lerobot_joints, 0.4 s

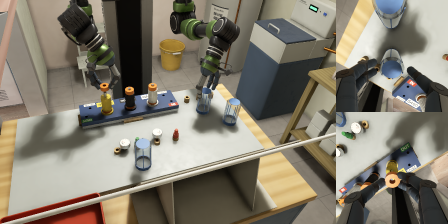R joints 1 -2 124 37 -102 127, 448 -166 170, 1 -1 -100, -40 -91 0, 24, tips 0 -22 145, 12 19 147, -12 19 147. L joints 8 0 114 34 -91 126, 485 217 116, 0 0 -100, 60 -80 0, 65, tips 0 41 145, 12 -40 147, -12 -40 147. Torso joints 734. Base. Camera 1239 -172 722, -72 23 -66, 26 96 5
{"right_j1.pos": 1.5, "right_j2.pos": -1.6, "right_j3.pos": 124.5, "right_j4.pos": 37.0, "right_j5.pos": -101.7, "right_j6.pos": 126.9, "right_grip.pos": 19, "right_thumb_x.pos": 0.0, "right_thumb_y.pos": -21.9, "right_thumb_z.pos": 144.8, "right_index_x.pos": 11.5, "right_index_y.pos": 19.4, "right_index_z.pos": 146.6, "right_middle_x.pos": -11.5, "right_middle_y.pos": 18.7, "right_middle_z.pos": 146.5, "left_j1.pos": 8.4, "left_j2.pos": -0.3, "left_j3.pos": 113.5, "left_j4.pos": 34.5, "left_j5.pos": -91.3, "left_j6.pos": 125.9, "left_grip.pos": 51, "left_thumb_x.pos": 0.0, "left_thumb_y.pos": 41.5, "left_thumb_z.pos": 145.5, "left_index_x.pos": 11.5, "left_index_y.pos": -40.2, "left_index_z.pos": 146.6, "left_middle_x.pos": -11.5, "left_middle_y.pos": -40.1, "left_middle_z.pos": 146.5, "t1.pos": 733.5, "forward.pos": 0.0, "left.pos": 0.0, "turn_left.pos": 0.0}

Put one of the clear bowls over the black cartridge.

{"right_j1.pos": 1.4, "right_j2.pos": -1.8, "right_j3.pos": 122.7, "right_j4.pos": 36.3, "right_j5.pos": -100.2, "right_j6.pos": 125.2, "right_grip.pos": 7, "right_thumb_x.pos": 0.0, "right_thumb_y.pos": -13.9, "right_thumb_z.pos": 142.4, "right_index_x.pos": 11.5, "right_index_y.pos": 12.4, "right_index_z.pos": 144.6, "right_middle_x.pos": -11.5, "right_middle_y.pos": 11.9, "right_middle_z.pos": 144.5, "left_j1.pos": 8.5, "left_j2.pos": -0.8, "left_j3.pos": 112.5, "left_j4.pos": 34.5, "left_j5.pos": -90.1, "left_j6.pos": 125.0, "left_grip.pos": 39, "left_thumb_x.pos": 0.0, "left_thumb_y.pos": 33.4, "left_thumb_z.pos": 145.5, "left_index_x.pos": 11.5, "left_index_y.pos": -32.3, "left_index_z.pos": 146.6, "left_middle_x.pos": -11.5, "left_middle_y.pos": -32.2, "left_middle_z.pos": 146.5, "t1.pos": 733.5, "forward.pos": 0.0, "left.pos": 0.0, "turn_left.pos": 0.0}
